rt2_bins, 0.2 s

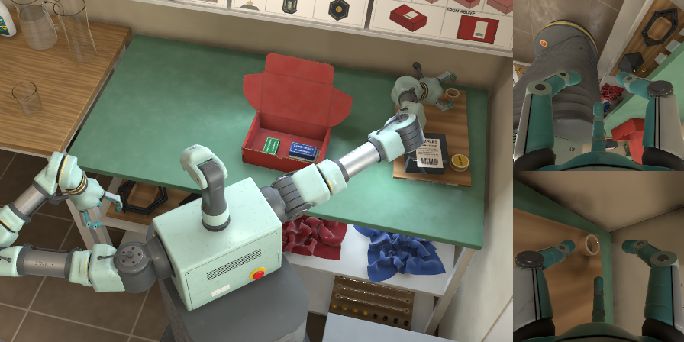R 271 -956 76, 11 -87 -49, -83 -35 43, 78, tips 0 -47 146, 41 24 146, -40 23 146. L 320 222 112, -1 -26 -97, 99 15 -5, 60, tips 0 38 147, 33 -19 146, -33 -19 146. Base. Camera -764 283 1553, 55 -28 -79, -47 -88 -1

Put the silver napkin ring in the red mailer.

0 131 113 120 126 128 129 116 128 128 128 128 128 128 128 128 128 128 128 128 128 128 128 147 128 128 128 128 128 128 128 128 128 128 128 128
